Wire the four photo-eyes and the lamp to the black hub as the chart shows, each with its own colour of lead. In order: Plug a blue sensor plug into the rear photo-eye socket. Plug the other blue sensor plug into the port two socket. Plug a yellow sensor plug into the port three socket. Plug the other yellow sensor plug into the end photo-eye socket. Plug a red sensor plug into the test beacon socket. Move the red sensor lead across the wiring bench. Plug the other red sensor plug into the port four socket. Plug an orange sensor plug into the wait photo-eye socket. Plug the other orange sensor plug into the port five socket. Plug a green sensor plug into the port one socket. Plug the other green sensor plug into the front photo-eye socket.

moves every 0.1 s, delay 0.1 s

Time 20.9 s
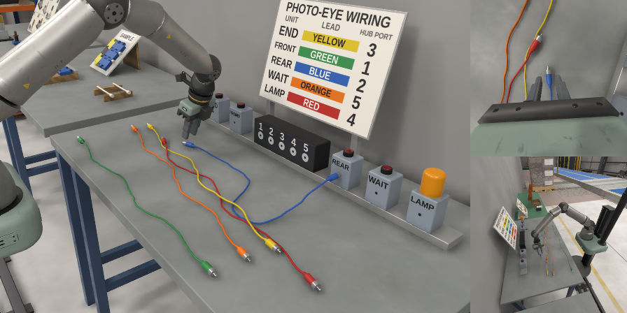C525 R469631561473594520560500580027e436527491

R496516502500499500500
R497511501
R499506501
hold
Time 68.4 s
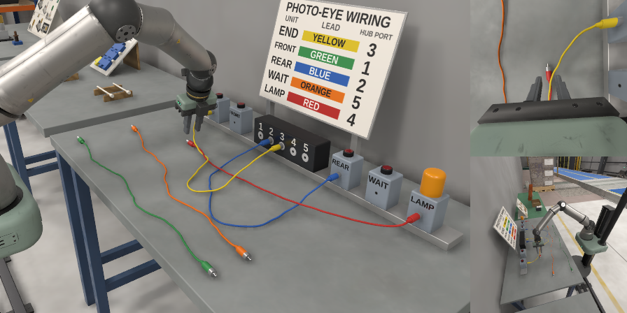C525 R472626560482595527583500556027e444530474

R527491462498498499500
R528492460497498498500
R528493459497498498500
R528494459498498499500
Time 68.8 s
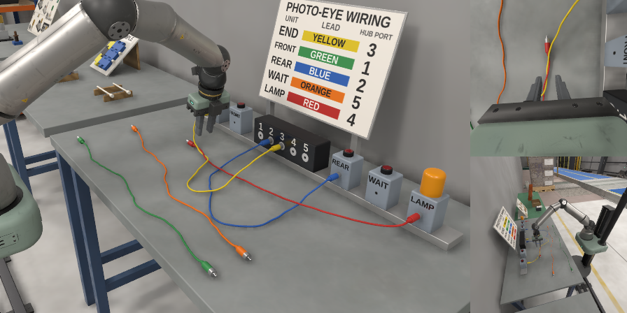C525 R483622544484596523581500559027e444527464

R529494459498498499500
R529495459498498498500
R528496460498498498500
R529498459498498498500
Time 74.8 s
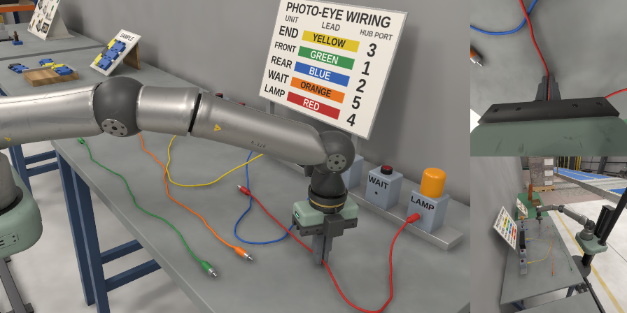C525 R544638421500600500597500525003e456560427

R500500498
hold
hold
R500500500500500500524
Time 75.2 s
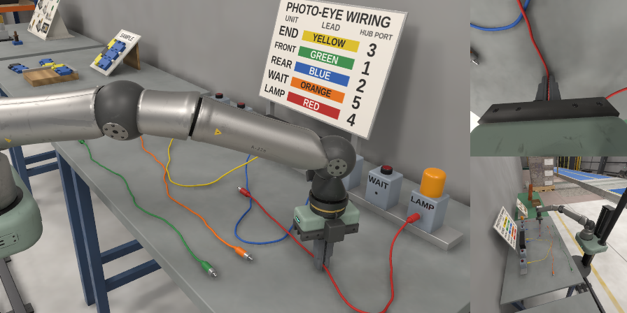C525 R544639420500600500597500524003e456561426

hold
hold
hold
R500498500
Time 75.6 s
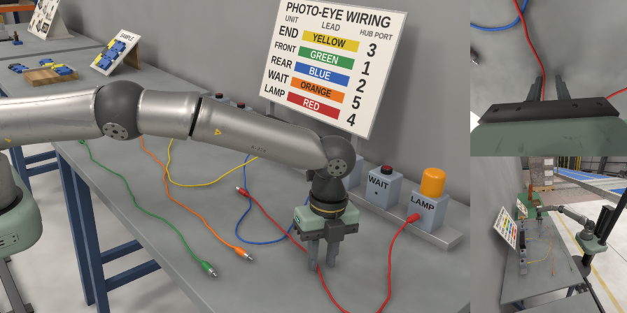C525 R544639420500600500597500524027e456561426

R500489500502498501500
R499479503503497501500
R493474515505495501500e494482495
R486473528506494502500e489473494
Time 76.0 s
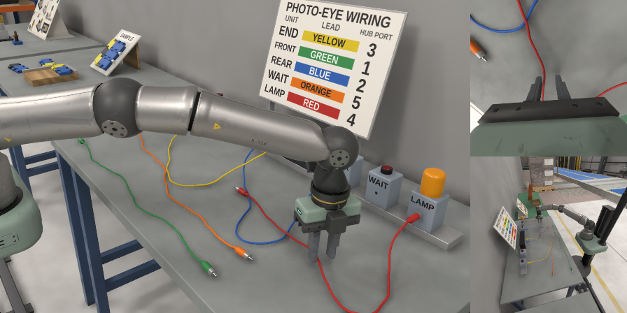C525 R544633422499600503596500527027e456560426

R480477538506494502500
R477484545506494502500
R475488546506495503500
R475490546505495503500
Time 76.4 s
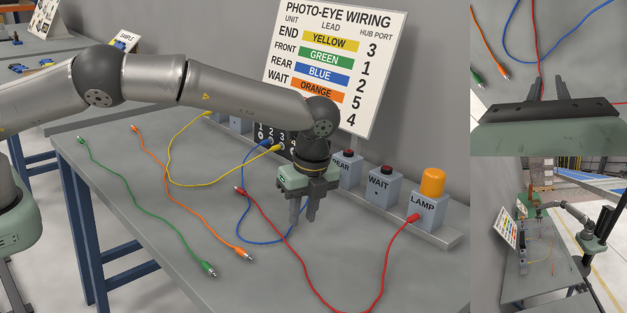C525 R535624440496599512593500536027e450546425

R476491547505495502500
R475491547506495503500
R475493546505495503500
R475495547505494503500e496490505
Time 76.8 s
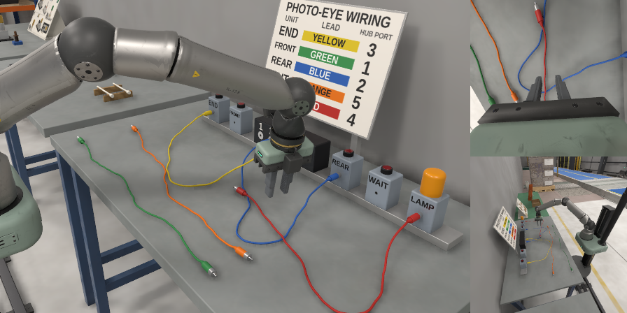C525 R524620461491598519590500543027e446536427

R475497547506494503500
R476502544505495503500
R479512540505495503500
R484521532504496503500
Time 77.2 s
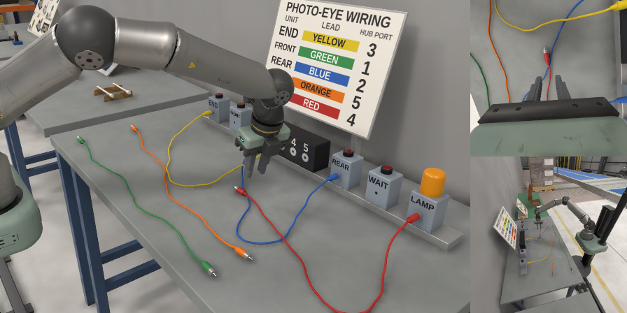C525 R513620481485596525586500551027e445532431

R490523519503497502500
R494519510502498501500
R497510504
hold
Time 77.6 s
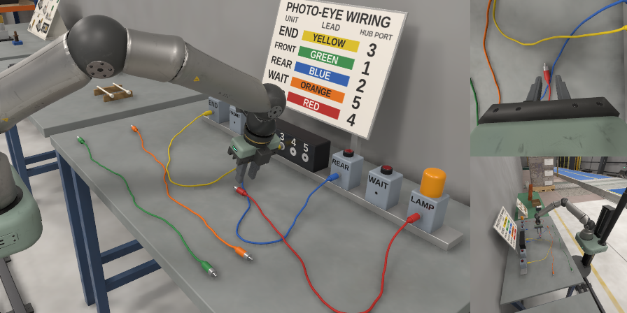C525 R509629489481594529584500554027e448536433

R500500500
hold
hold
R498500501498498498500
R496500502495496496500
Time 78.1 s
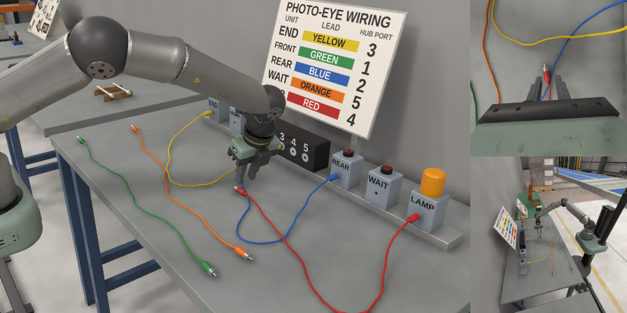C525 R509629489482594528584500554027e448536433

R493502503493494495500
R493507503492494495500
R495514504495497496500
R497520503
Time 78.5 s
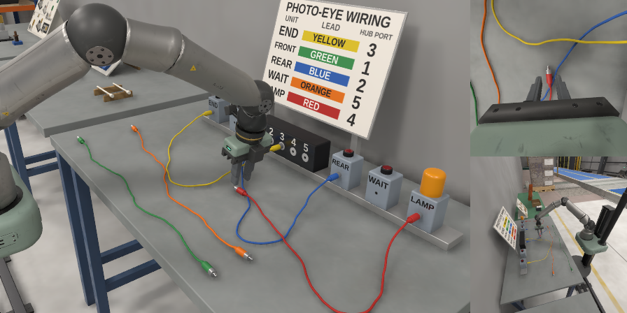C525 R506632491487598517579500561027e447532437

R498518501
R499512501
R500506501
R500502500
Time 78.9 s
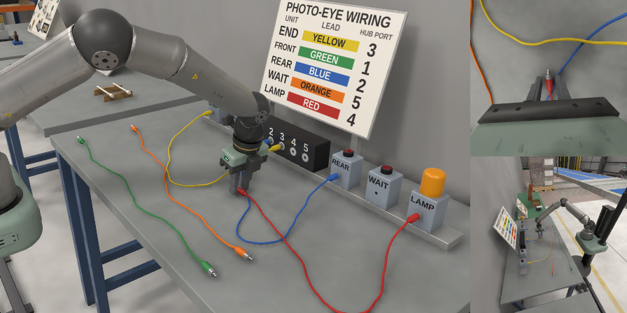C525 R506638491487598517579500561027e448534438

hold
R500500500500500500473
hold
hold
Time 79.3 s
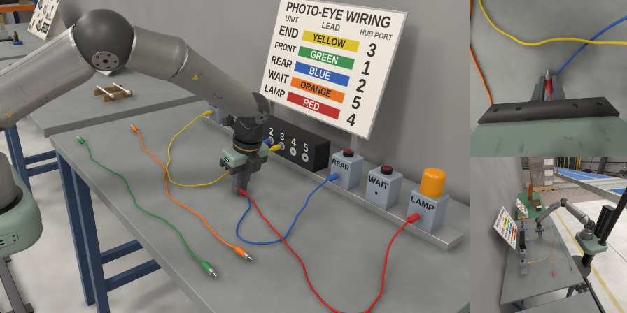C525 R506638491488598517579500561014e448534439

hold
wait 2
R500490500500503500500
R501478500500508500500
R501468500500512500500
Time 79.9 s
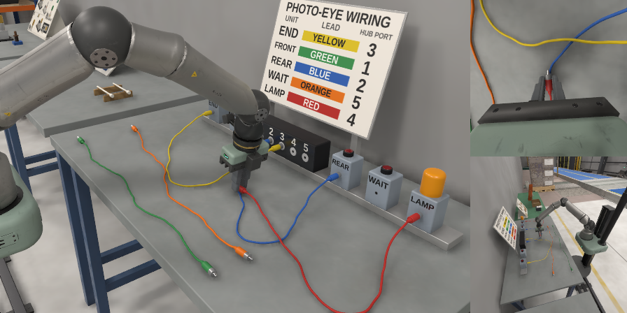C525 R506635492488598517581500558014e448533439

R502464502500515501500
R504469505500516501500
R507478507500517500500
R509486508500517500500
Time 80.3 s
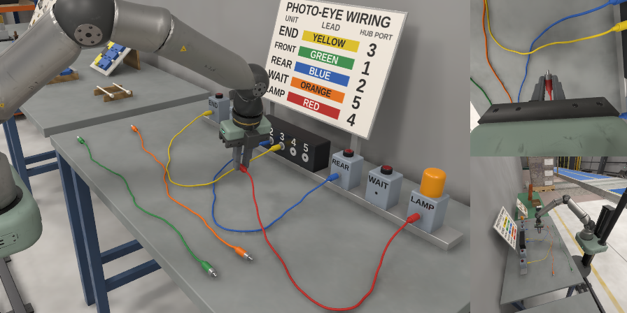C525 R507621493492598520593500537014e442525440

R509490509500517500500
R510493510500518500500
R510495510500518500500
R511497511500517500500
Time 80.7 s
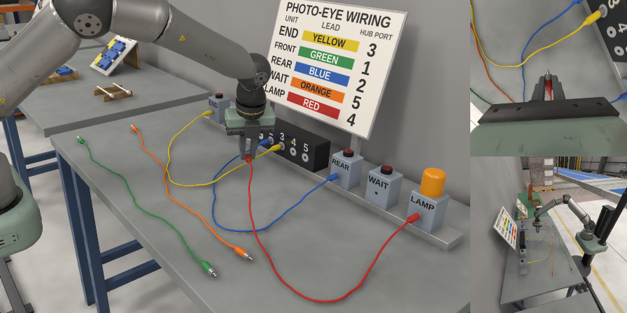C525 R512617497497598521599500511014e441522444

R511498511500517500500
R511499511500517499500
R511499511500518499500
R511500511500518500500e503504511
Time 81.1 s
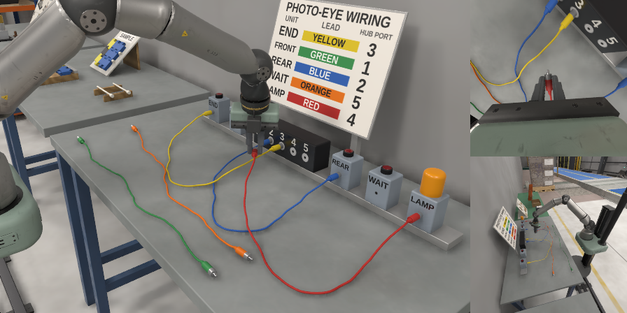C525 R517616502504598521599500483014e441522450

R512501511500517500500
R512502511500517500500
R512501511500518500500
R512503511500518500500
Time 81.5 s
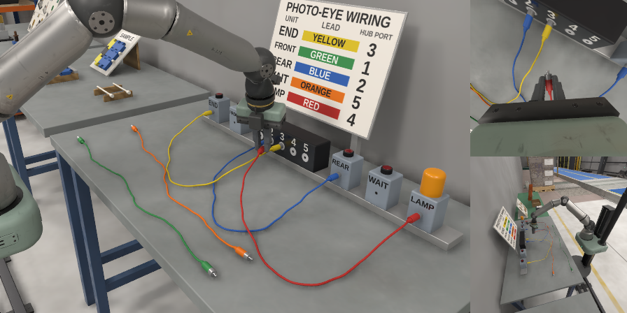C525 R522617507509598519590500457014e443524456

R513504511500517500500
R514505512499517500500
R514507512499517499500
R516513513500516499500
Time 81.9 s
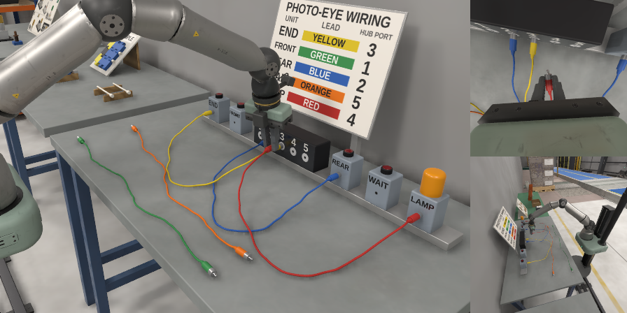C525 R528619512513598516575500434014e445527464

R517517513500515500500
R515517511500511500500
R511513508500507499500
R506506504500504499500
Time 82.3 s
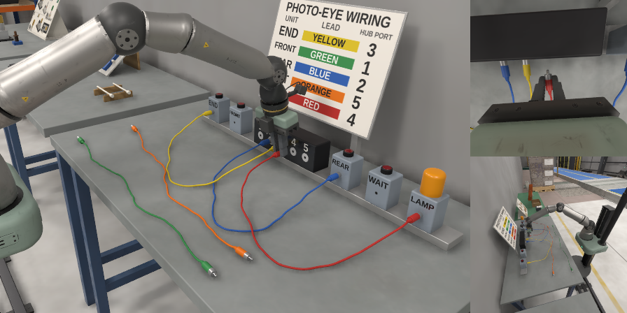C525 R535626517516598512561500421014e449536472

hold
hold
hold
R503501502
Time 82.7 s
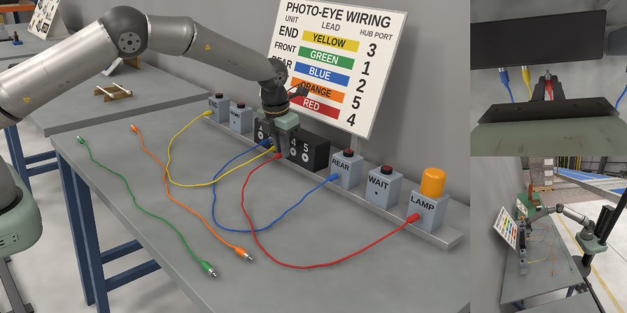C525 R536626518517598512559500419014e449538473

R507500504
R508501505500500501500
R508500505
R507500506
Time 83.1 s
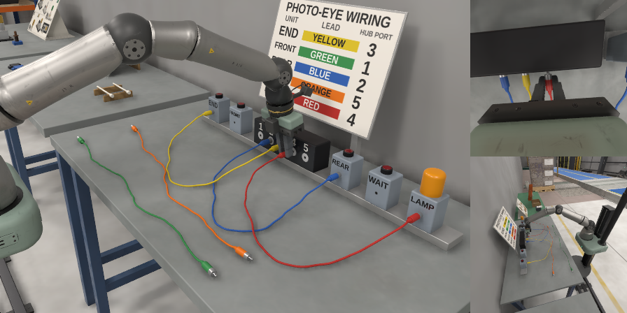C525 R539627519516598512559500419014e451541475

R507500506
R507500506
R507501505
R507501505
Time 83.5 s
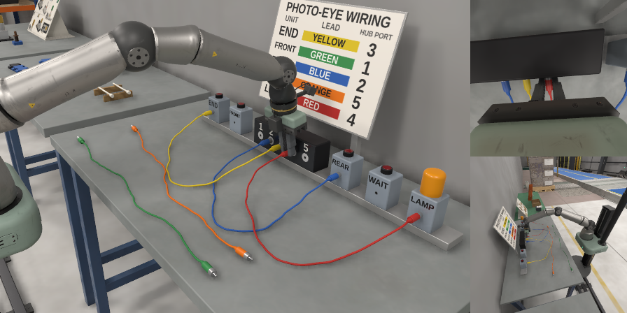C525 R540626520515598511559500419014e452545477

hold
hold
R501501501
R499501499
